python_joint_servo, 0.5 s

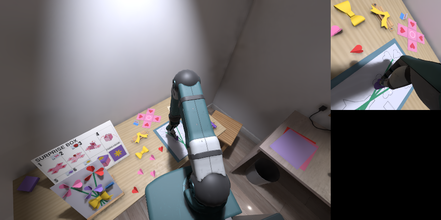R joints 6 61 109 5 -36, 461 -48 55, -44 -31 -84, 74 40 -54, 0, tips 15 42 125, 17 53 126, 6 45 63. Torso joints 818. Base. Camera 13 152 962, 61 -17 -78, -28 -96 0
arm.servo_j([0.101, 1.056, 1.897, 0.091, -0.633])
arm.gripper.move(0.000)
arm.move_thumb(0.015, 0.042, 0.125)
arm.move_index(0.017, 0.053, 0.126)
arm.move_middle(0.006, 0.045, 0.063)
torso.move(0.818)
base.move(0.000, 0.000, 0.000)

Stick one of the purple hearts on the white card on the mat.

arm.servo_j([0.099, 1.123, 1.849, 0.073, -0.631])
arm.move_thumb(0.016, 0.050, 0.121)
arm.move_index(0.018, 0.046, 0.123)
